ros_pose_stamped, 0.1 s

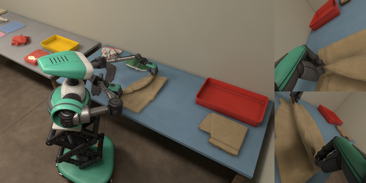R 328 201 88, 23 1 -97, 97 4 23, 0, tips 16 37 124, 21 52 126, 5 50 126, -12 47 122, -28 49 109. L 636 469 54, 22 -6 -97, -94 25 -23, 0, tips 15 -38 124, 22 -51 126, 2 -49 126, -12 -47 122, -28 -49 109. Base. Camera 472 -1063 1296, 0 73 -68, 100 -3 -3
right_pose: {position: {x: 0.3283, y: 0.2005, z: 0.0879}, orientation: {x: 0.688, y: 0.716, z: 0.083, w: 0.081}}
right_gripper: {position: 0.0000}
right_thumb: {thumb_x: 0.0157, thumb_y: 0.0369, thumb_z: 0.1242}
right_index: {index_x: 0.0212, index_y: 0.0517, index_z: 0.1260}
right_middle: {middle_x: 0.0053, middle_y: 0.0504, middle_z: 0.1260}
right_ring: {ring_x: -0.0124, ring_y: 0.0471, ring_z: 0.1220}
right_little: {little_x: -0.0276, little_y: 0.0489, little_z: 0.1093}
left_pose: {position: {x: 0.6360, y: 0.4693, z: 0.0544}, orientation: {x: -0.605, y: 0.787, z: -0.092, w: 0.071}}
left_gripper: {position: 0.0000}
left_thumb: {thumb_x: 0.0151, thumb_y: -0.0375, thumb_z: 0.1239}
left_index: {index_x: 0.0216, index_y: -0.0513, index_z: 0.1260}
left_middle: {middle_x: 0.0017, middle_y: -0.0492, middle_z: 0.1257}
left_ring: {ring_x: -0.0125, ring_y: -0.0470, ring_z: 0.1219}
left_little: {little_x: -0.0275, little_y: -0.0489, little_z: 0.1093}
base: {forward: 0.0000, left: 0.0000, turn_left: 0.000}

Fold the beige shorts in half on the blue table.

right_pose: {position: {x: 0.3073, y: 0.2153, z: 0.0516}, orientation: {x: 0.681, y: 0.717, z: 0.107, w: 0.101}}
right_thumb: {thumb_x: 0.0212, thumb_y: 0.0790, thumb_z: 0.0987}
right_index: {index_x: 0.0188, index_y: 0.0256, index_z: 0.1120}
right_middle: {middle_x: 0.0049, middle_y: 0.0359, middle_z: 0.1178}
right_ring: {ring_x: -0.0124, ring_y: 0.0479, ring_z: 0.1220}
right_little: {little_x: -0.0274, little_y: 0.0495, little_z: 0.1092}
left_pose: {position: {x: 0.6298, y: 0.4737, z: 0.0381}, orientation: {x: -0.603, y: 0.785, z: -0.114, w: 0.089}}
left_thumb: {thumb_x: 0.0213, thumb_y: -0.0795, thumb_z: 0.0990}
left_index: {index_x: 0.0175, index_y: -0.0241, index_z: 0.1116}
left_middle: {middle_x: 0.0057, middle_y: -0.0367, middle_z: 0.1185}
left_little: {little_x: -0.0275, little_y: -0.0488, little_z: 0.1093}
